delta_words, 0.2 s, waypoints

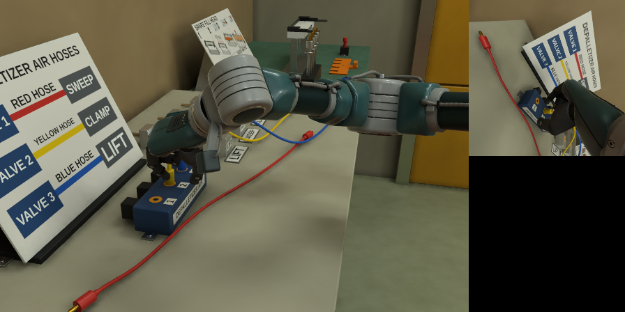R -92 352 706, 4 88 47, -97 -7 21, 19, tips 14 23 124, 15 70 126, 6 44 74, -10 40 66, -22 39 59. Base. Camera 1332, 0 41 91, 100 1 0

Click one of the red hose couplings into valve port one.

R left 16 down 4 near 21 tipnear 9 cw 3 tipleft 3 close 1t500500500i500500500r500500499l500500500
